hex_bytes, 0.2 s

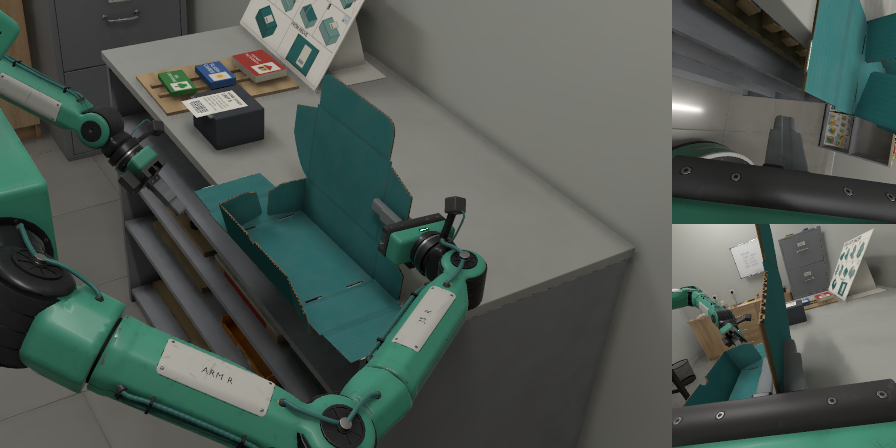R 114 857 1288, -53 -4 84, 84 11 53, 2. L -253 1015 1494, 71 62 -34, 36 -73 -57, 0. Base. Camera 1777, 3 57 82, 100 -5 0

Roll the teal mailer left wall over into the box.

800800800800800800FFF800800800800800800FFF800800800
